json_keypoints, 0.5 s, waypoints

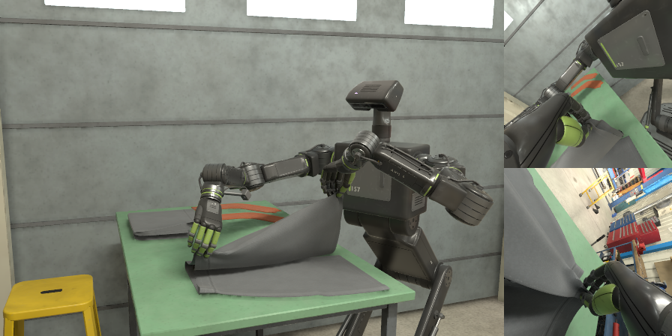R 704 -165 906, 27 -23 -94, 55 83 -4, 1, tips 19 43 122, 24 60 126, 4 58 124, -12 54 122, -27 55 109. L 335 31 1029, -12 -22 -97, 48 84 -25, 0, tips 13 -49 120, 18 -59 125, 4 -58 125, -13 -53 122, -28 -55 109. Base. Camera 1532 764 1329, -73 -66 -16, -67 74 0
{"right": {"points": [671.4, -137.7, 1017.9, 698.1, -173.5, 906.0, 709.7, -156.0, 905.1], "thumb": [18.9, 43.3, 122.4], "index": [23.9, 60.3, 125.8], "middle": [3.5, 58.4, 124.2], "ring": [-12.3, 54.0, 121.9], "little": [-27.2, 55.3, 108.9]}, "left": {"points": [348.7, 57.5, 1145.3, 339.3, 39.2, 1026.6, 329.8, 22.4, 1031.7], "thumb": [12.6, -48.5, 120.2], "index": [17.6, -59.3, 125.4], "middle": [3.8, -57.7, 124.8], "ring": [-12.7, -53.2, 122.0], "little": [-28.0, -54.9, 108.9]}, "base": [0.0, 0.0, 0.000]}

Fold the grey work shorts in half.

{"right": {"points": [674.1, -124.7, 1013.1, 700.6, -170.5, 905.0, 711.7, -154.1, 902.6], "thumb": [20.2, 72.4, 106.3], "index": [20.1, 38.9, 116.8], "middle": [4.2, 49.9, 120.3], "ring": [-12.3, 53.0, 121.9], "little": [-27.1, 55.3, 108.9]}, "left": {"points": [380.9, 109.6, 1130.3, 365.0, 80.4, 1014.6, 355.8, 64.1, 1021.7], "thumb": [19.3, -71.3, 106.8], "index": [19.4, -39.0, 117.3], "middle": [4.5, -50.1, 121.0], "ring": [-12.6, -53.7, 121.9]}, "base": [-0.2, -0.2, 0.000]}
